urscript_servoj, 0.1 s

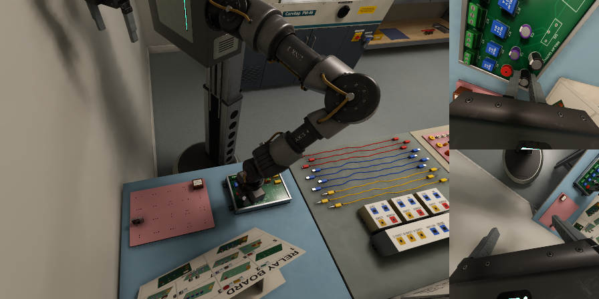R joints 161 -12 -126 107 -14 52 -156, 355 61 513, 0 0 -100, -34 94 0, 110. L joints 32 88 -85 112 -34 -19 91, 253 539 53, 10 -2 -100, 22 98 0, 20. Torso joints 922. Camera 560 717 813, -43 -42 -80, -74 67 5
servoj([2.8060, -0.2117, -2.1995, 1.8610, -0.2443, 0.9000, -2.7312]) # right
rq_move(0) # right
servoj([0.5662, 1.5363, -1.4863, 1.9623, -0.5933, -0.3403, 1.5838]) # left
rq_move(209) # left
set_torso([0.922])

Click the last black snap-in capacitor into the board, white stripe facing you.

servoj([2.8055, -0.2115, -2.1996, 1.8628, -0.2442, 0.8978, -2.7310]) # right
servoj([0.5682, 1.5355, -1.4846, 1.9649, -0.6000, -0.3422, 1.5880]) # left
rq_move(255) # left
